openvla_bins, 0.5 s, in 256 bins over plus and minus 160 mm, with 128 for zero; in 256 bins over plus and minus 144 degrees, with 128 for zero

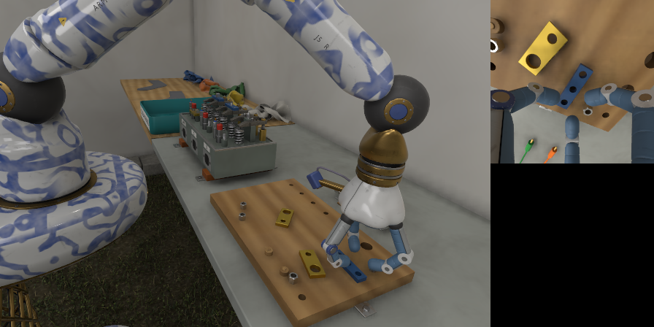R 178 156 486, -5 91 41, 92 -12 36, 33, tips 0 -25 133, 21 13 133, -21 12 132. Base. Camera 354, 4 -91 -41

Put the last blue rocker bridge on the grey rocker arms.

127 142 136 128 128 128 60 128 128 128 128 128 128 128 128 128 128 128 128
